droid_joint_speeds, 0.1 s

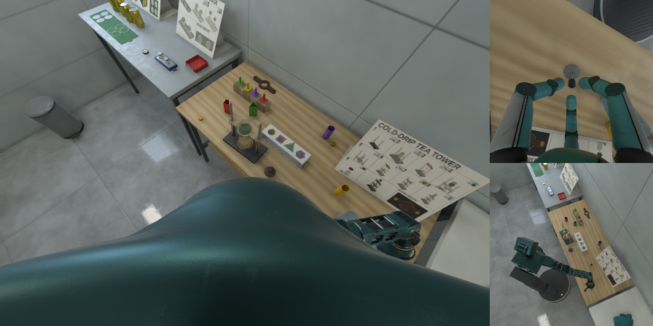R joints 77 34 47 -38 -64 -108, 133 -512 77, 0 0 -100, 74 68 0, 28, tips 0 -22 152, 20 11 152, -19 11 152. Torso joints 769. Base. Camera 91 3 882, 43 2 -90, 6 -100 0

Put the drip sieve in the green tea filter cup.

[0.00, 0.07, -0.30, -0.08, 0.17, 0.17, 0.81, 0.000, 0.000, 0.000, 0.000, 0.000, 0.000, 0.000, 0.000, 0.000, 0.000, 0.000, 0.000, 0.00]
